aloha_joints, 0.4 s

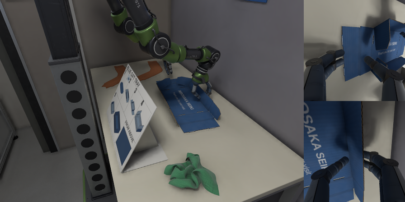R joints -14 20 57 8 -102 19, 541 -103 49, 24 -2 -97, 97 -8 24, 26, tips 0 -22 146, 12 23 146, -12 21 146. L joints 27 16 50 61 -108 46, 482 239 65, 10 -55 -83, -17 -83 53, 45, tips 0 31 145, 12 -30 146, -12 -30 146. Torso joints 795. Base. Camera -3 -937 625, 24 81 -53, 95 -30 -4
[0.473, 0.279, 0.875, 1.069, -1.879, 0.802, 0.35, 0.000, 0.031, 0.145, 0.012, -0.030, 0.146, -0.012, -0.030, 0.146, -0.242, 0.345, 1.002, 0.141, -1.778, 0.324, 0.21, 0.000, -0.022, 0.146, 0.012, 0.023, 0.146, -0.012, 0.021, 0.146, 0.795, 0.000, 0.000, 0.000]

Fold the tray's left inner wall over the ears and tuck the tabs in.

[0.494, 0.373, 0.621, 1.062, -1.855, 0.634, 0.35, 0.000, 0.031, 0.145, 0.012, -0.030, 0.146, -0.012, -0.030, 0.146, -0.242, 0.344, 1.002, 0.140, -1.778, 0.324, 0.09, 0.000, -0.014, 0.146, 0.012, 0.015, 0.146, -0.012, 0.013, 0.147, 0.795, 0.000, 0.000, 0.000]
